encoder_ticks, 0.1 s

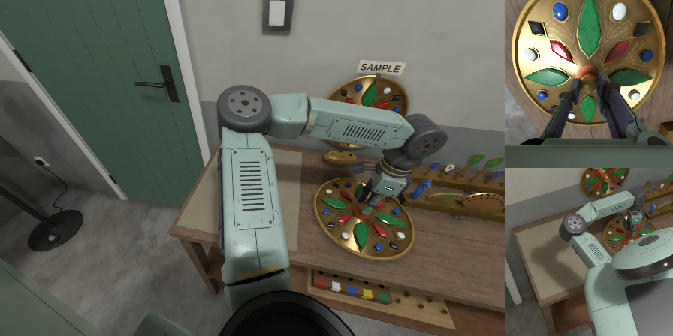R joints -38 111 92 109 71 81 -161, 671 -143 835, 0 0 -100, 100 4 0, 27. Torso joints 574. Base. Camera 231 33 1307, 65 29 -70, 41 -91 0
1616,3316,3095,3289,2851,2974,211,27,574,0,0,2048

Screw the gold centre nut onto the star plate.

1615,3313,3100,3293,2856,2969,209,15,574,0,0,2048
